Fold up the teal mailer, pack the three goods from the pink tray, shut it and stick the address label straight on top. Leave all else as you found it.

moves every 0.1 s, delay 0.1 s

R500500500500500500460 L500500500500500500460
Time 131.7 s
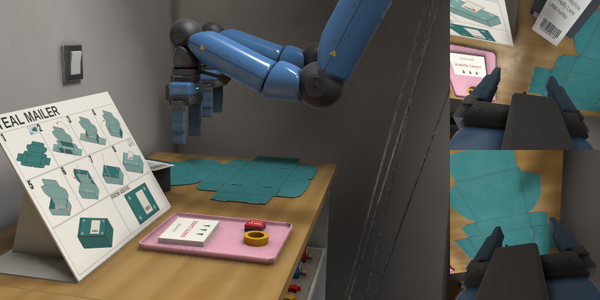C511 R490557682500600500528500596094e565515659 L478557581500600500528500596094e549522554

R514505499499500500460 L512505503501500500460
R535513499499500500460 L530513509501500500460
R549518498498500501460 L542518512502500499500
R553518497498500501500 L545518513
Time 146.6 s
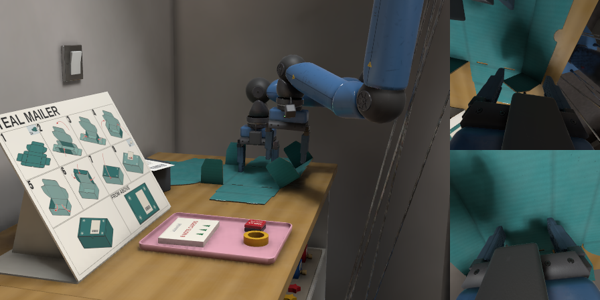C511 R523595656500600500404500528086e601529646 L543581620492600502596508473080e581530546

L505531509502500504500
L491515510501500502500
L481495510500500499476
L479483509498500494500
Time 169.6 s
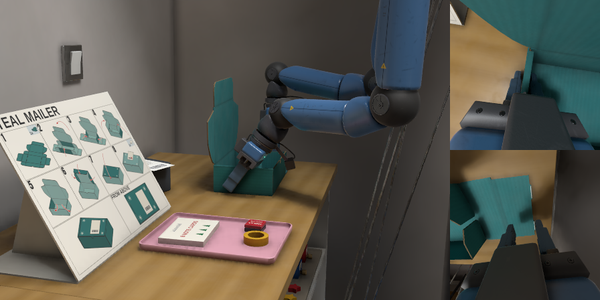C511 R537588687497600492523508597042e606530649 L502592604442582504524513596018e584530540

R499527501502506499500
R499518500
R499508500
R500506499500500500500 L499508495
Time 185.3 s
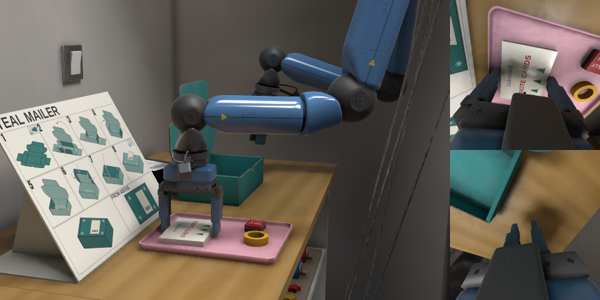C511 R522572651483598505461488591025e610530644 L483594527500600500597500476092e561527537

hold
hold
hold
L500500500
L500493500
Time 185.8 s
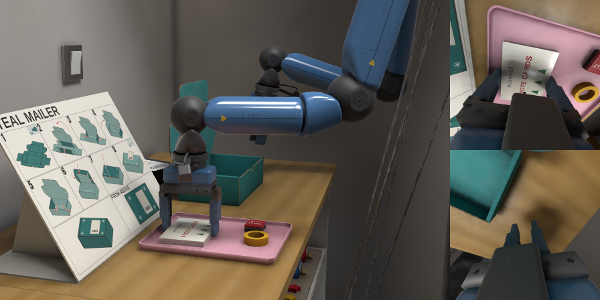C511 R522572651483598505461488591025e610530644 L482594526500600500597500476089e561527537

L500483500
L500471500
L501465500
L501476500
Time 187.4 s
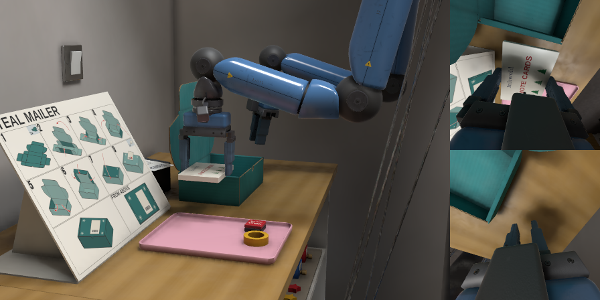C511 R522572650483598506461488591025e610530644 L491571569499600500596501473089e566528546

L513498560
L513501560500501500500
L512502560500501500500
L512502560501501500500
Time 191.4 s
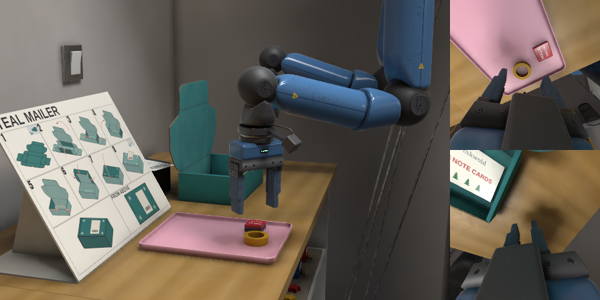C511 R522572650483598505461488591025e610530644 L514580516499600501584500555070e590530543

hold
hold
L500514500499500499500
L500527500
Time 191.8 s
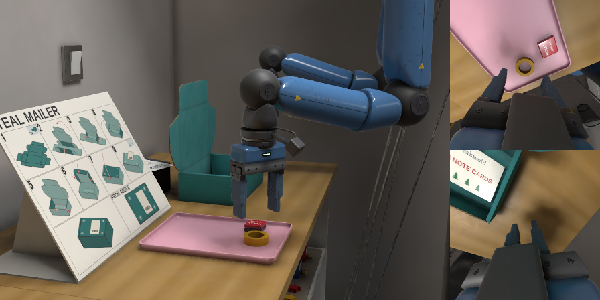C511 R522572651483598505461488591025e610530644 L515583516500600500583500555070e590530543

L500525499
L500517499
L500513500
L500511500499500500474
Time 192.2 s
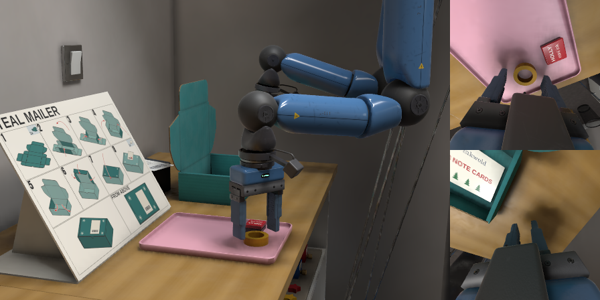C511 R522572650483598505461488591025e610530644 L515592516500600500583500555070e590530543

L500508500
L500505500
hold
hold
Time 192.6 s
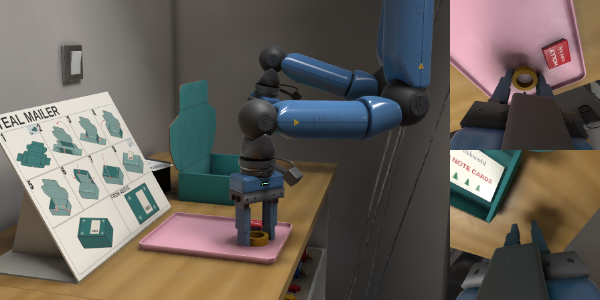C511 R522572651483598505461488591025e610530644 L515594516500600499583500555047e590530542

L500500500
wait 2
L500499500
L500491500
L500482500
L500471500
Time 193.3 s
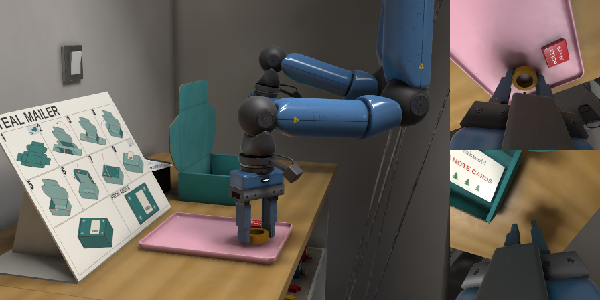C511 R522572650483598505461488591025e610530644 L514590516500600499583500555047e590530543

L501466500
L501477500
L500492500
hold
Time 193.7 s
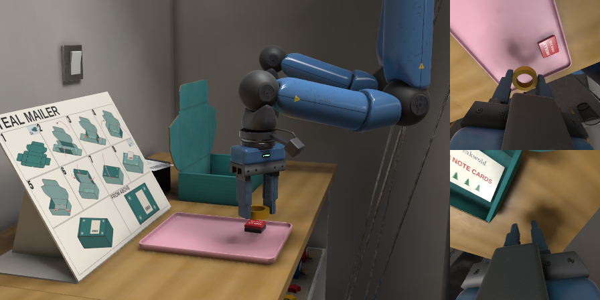C511 R522572651483598505461488591025e610530644 L515581516500600499583500555047e590530542

hold
L495494526500508500500
L491488552500516500500
L490486562500519500500
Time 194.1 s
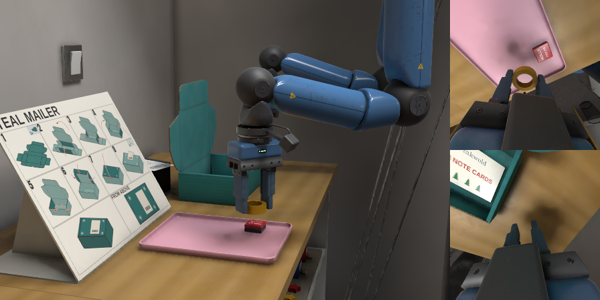C511 R522572650483598506461488591025e610530644 L512578526500600498589500545047e590530542

L490487562501520500500
L490487562502520500500
L488487562502520500500
L486490562501520500500
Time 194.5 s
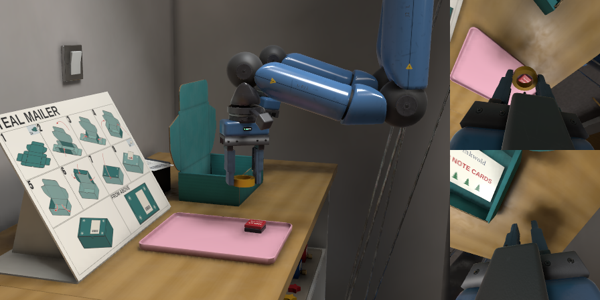C511 R522572651483598505461488591025e610530644 L508572553500600499599500517047e585530540

L482494561501520500500
L478498560501519499500
L475501560501519500500
L474503559501520500500
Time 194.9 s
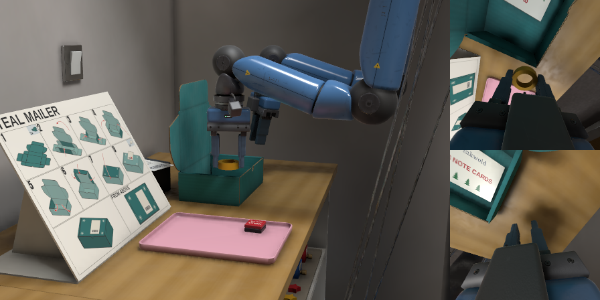C511 R522572650483598506461488591025e610530644 L499571579500600499599500488047e570529547

L475505555500519500500
L484516534500511500500
L495530512501504501500
L500538501
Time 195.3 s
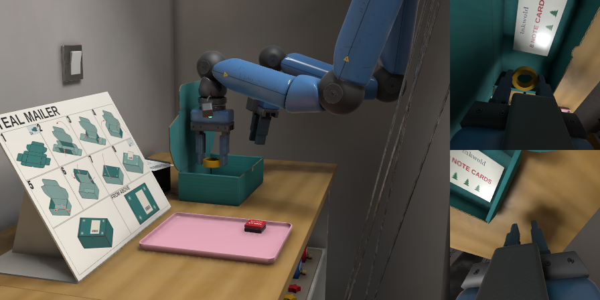C511 R522572651483598505461488591025e610530644 L492579595500600499595500470047e560526554

L501538498
L500532498
L500524500500500500510
L500514501
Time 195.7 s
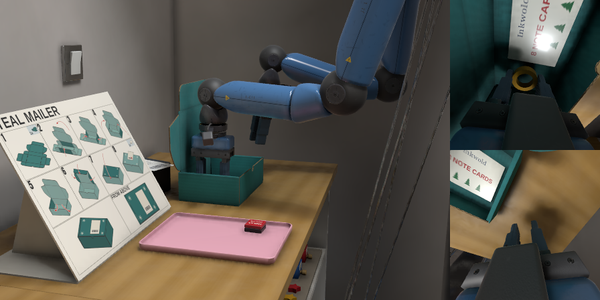C511 R522572650483598505461488591025e610530644 L492593594500600499595500470047e561526554

L500506500
hold
hold
hold
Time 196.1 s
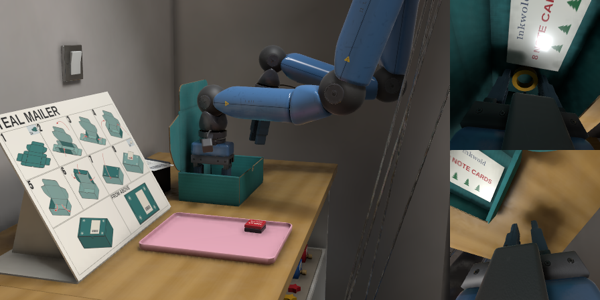C511 R522572651483598505461488591025e610530644 L492595594500600499595500470057e560526554

L500499500
L500495500
L500488500
L500474500
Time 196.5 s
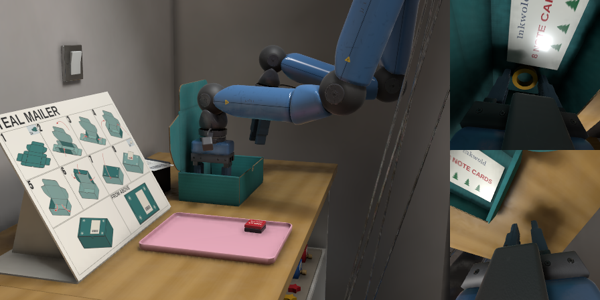C511 R522572651483598505461488591025e610530644 L492592594499600499595500470057e561526554

L500460500
L500455500
L503458496
L512473477
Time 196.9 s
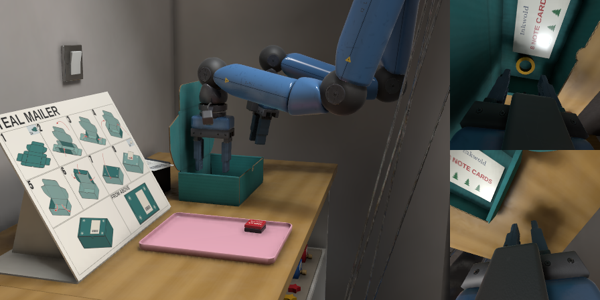C511 R522572651483598505461488591025e610530644 L492574594499600499595501470057e561526554

L523489456500501499500
L528497446
L529498444500501500500
L527501444
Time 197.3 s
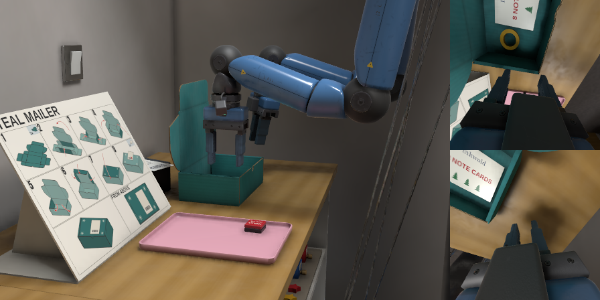C511 R522572650483598505461488591025e610530644 L503571573499600500595501469057e576530544

L524505444499501500500
R500500501 L519511443499502500500
L516517443
L513519443499501500500
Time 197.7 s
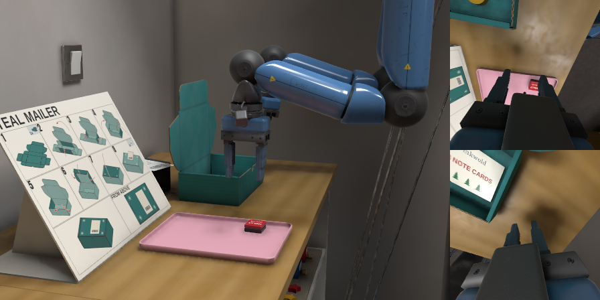C511 R522572651483598505461488591025e610530644 L512575548499600500594501467057e590530540

L512519446499501500500
L508512466
hold
L500501499
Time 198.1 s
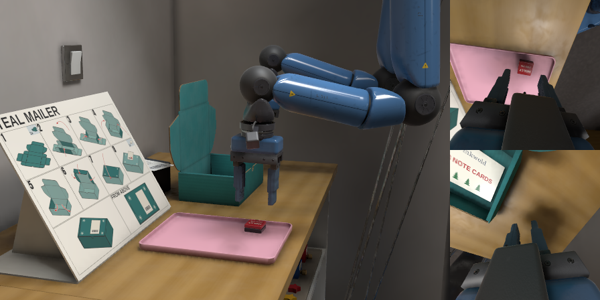C511 R522572650483598505461488591025e610530644 L515580533499600500594501466057e595530541

hold
L500503500
L500515499500500499500
L500526499
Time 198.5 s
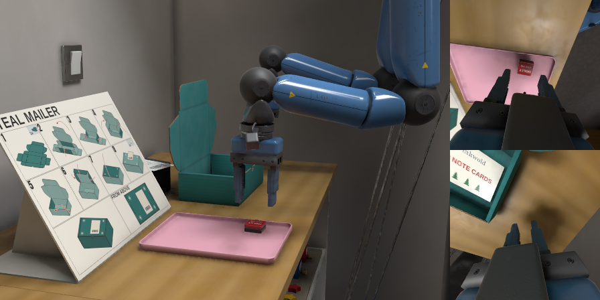C511 R522572651483598505461488591025e610530644 L515583533500600499594500466057e594530541

L500524500
L500517500
L500513500
L500511500500500500475
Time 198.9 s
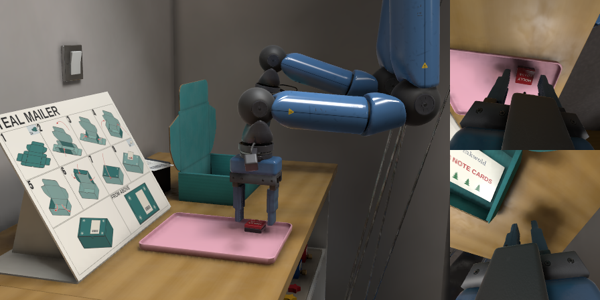C511 R522572651483598505461488591025e610530644 L515592533500600499594500466057e594530541

L500508500
L500505500
hold
hold
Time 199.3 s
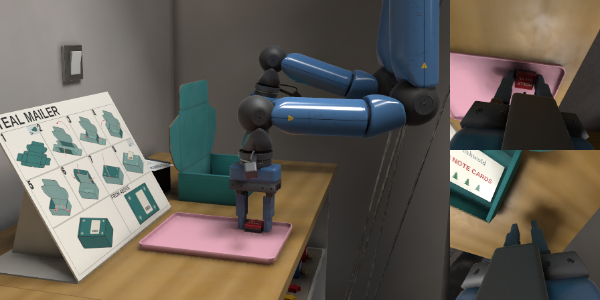C511 R522572651483598505461488591025e610530644 L515594533501600499594499466036e594530541

L500500500
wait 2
L500498500
L500491500
L500482500
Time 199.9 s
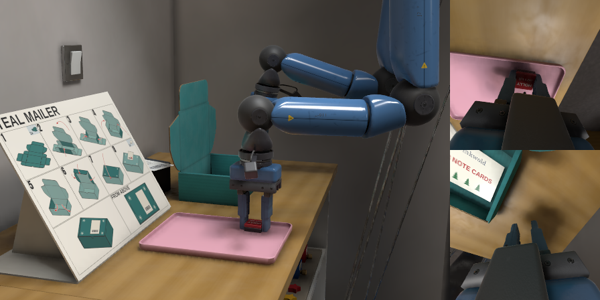C511 R522572651483598505461488591025e610530644 L515593533500600499594499466036e594530541

L500471500
L501466500
L501477500
L500492500
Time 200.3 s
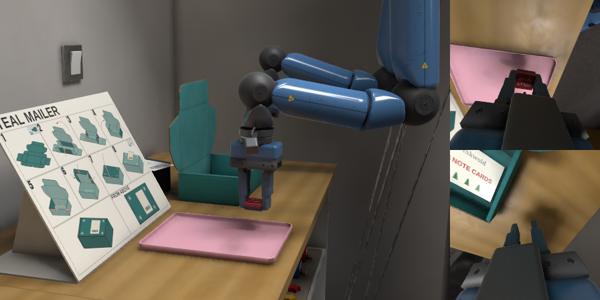C511 R522572651483598505461488591025e610530644 L515581533500600499594500466036e594530541

hold
hold
L495492523
L490483547
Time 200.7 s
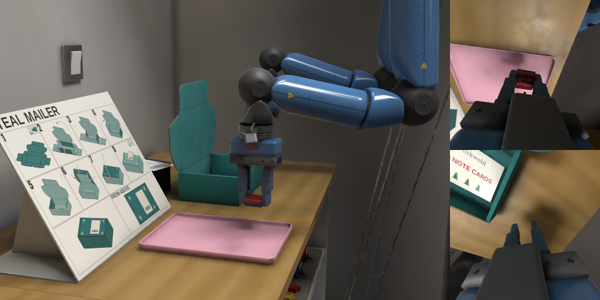C511 R522572650483598505461488591025e610530644 L514579537500600499594499466036e593530541

L488480556
L488482557
L488486558
L488491558
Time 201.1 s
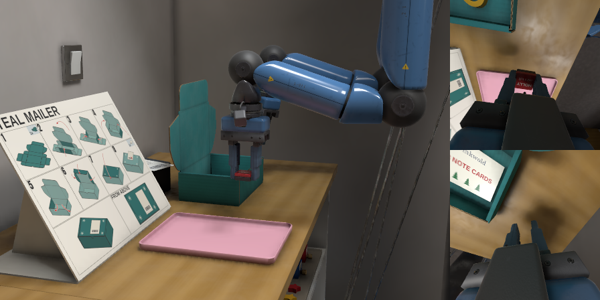C511 R522572651483598505461488591025e610530644 L509572562500600499594499466036e584530540

L488496559
L489500559
L489502559
L489502560
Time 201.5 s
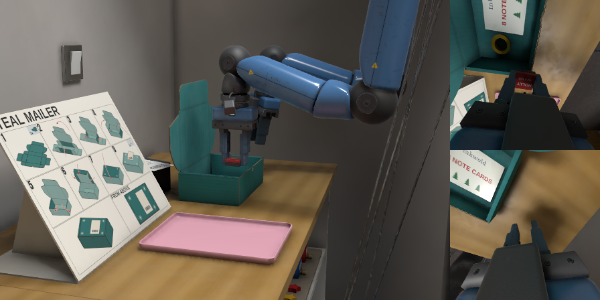C511 R522572651483598506461488591025e610530644 L504572587500600499594499466036e571529548

L489501560
L489504555
L493516534
L498529512
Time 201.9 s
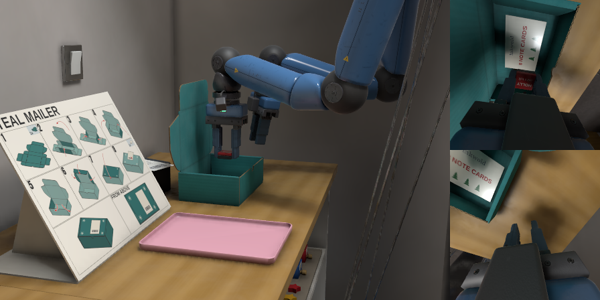C511 R522572651483598505461488591025e610530644 L500575609501600498594499466036e561525559

L500535501
L500533499
L500525499
L500516500501500500510
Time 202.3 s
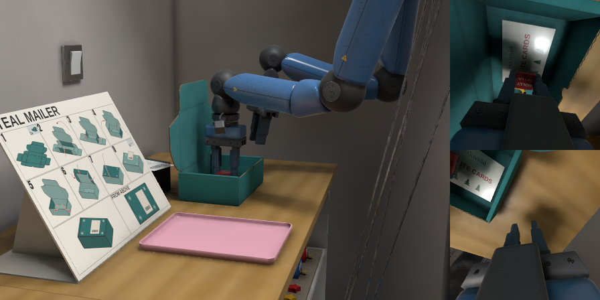C511 R522572650483598506461488591025e610530644 L500589609501600499594499466036e561526559

L500509500
L500505500
hold
hold
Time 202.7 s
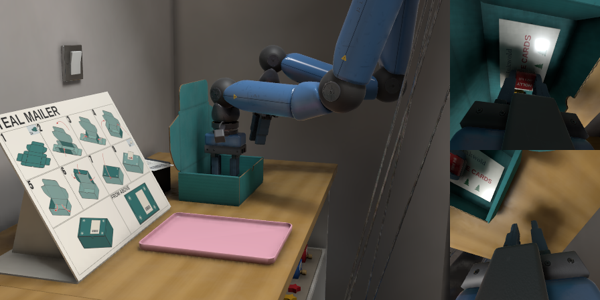C511 R522572651483598505461488591025e610530644 L500592609501600500594499466046e561526559

hold
hold
L500495500
L501489500
L501479500
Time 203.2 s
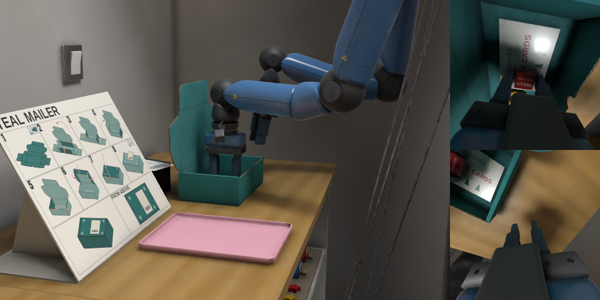C511 R522572651483598505461488591025e610530644 L500590609501600500594499466046e562526558

L500470500
L500462500
L500460500
L500474500499500500500
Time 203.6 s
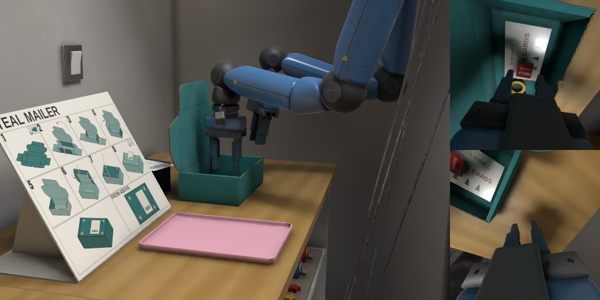C511 R522572651483598505461488591025e610530644 L500576609500600500594500466046e561526559

hold
hold
hold
R500499500 L500499500
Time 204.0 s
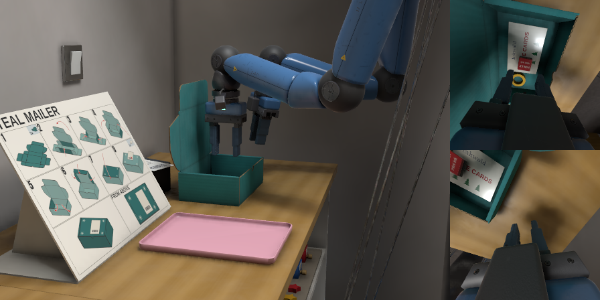C511 R522572651483598505461488591025e610530644 L500572609500600499594499466046e561525559

R500495500e501494500 L500495500e500494500
R500487500e501486500 L500487500e501486499
R500480500e501480500 L500480500e500480499
R501477500e500479500 L501477500e500479500
